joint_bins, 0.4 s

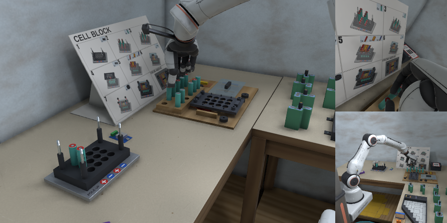R joints 24 31 82 -36 39 42, 732 -337 81, 10 6 -99, 55 -84 1, 6, tips 24 47 155, 25 87 157, 9 62 105, -14 57 94, -30 56 85. Torso joints 395. Base. Camera 173 497 469, 51 -74 -44, -83 -56 0

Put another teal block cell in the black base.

128 129 130 127 125 131 11 128 128 128 128 128 128 128 128 128 128 128 128 128 128 128 128 128 128 128
